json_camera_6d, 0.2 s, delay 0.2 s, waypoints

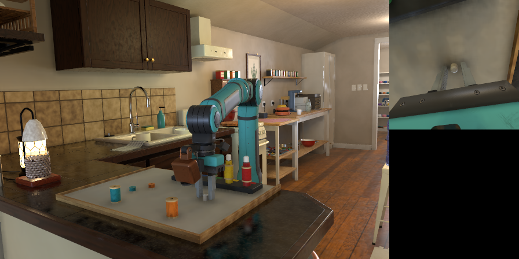R 33 193 971, 4 99 11, 80 4 -60, 32. Camera 337, -4 -99 -12
{"arm": {"position": [0.033, 0.193, 0.971], "rotation": [0.596, -0.113, 0.795, 0.802, 0.040, -0.596], "gripper": 0.032}}

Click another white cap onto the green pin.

{"arm": {"position": [0.033, 0.185, 0.971], "rotation": [0.591, -0.120, 0.798, 0.806, 0.045, -0.590], "gripper": 0.000}}
